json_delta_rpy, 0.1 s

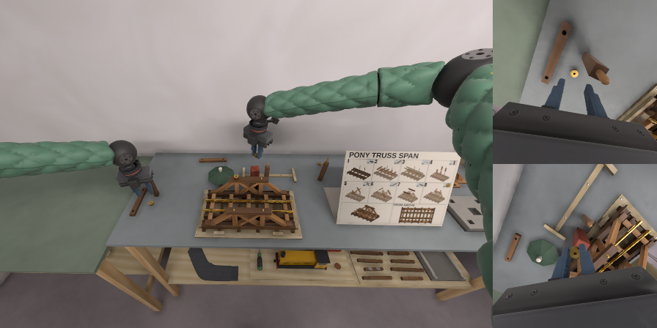R 768 -23 1068, 1 0 -100, -63 -78 0, 18. L 634 433 967, 0 -1 -100, 27 -96 1, 38. Base. Head 1 43. Camera 149 7 1598, 72 2 -69, 3 -100 0

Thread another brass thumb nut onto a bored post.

{"right": {"position": {"x": -14.0, "y": -3.0, "z": 5.5}, "rotation": {"roll": 0.0, "pitch": 0.1, "yaw": 3.9}, "grip": 0.00}, "left": {"position": {"x": -0.1, "y": 0.3, "z": -0.3}}}
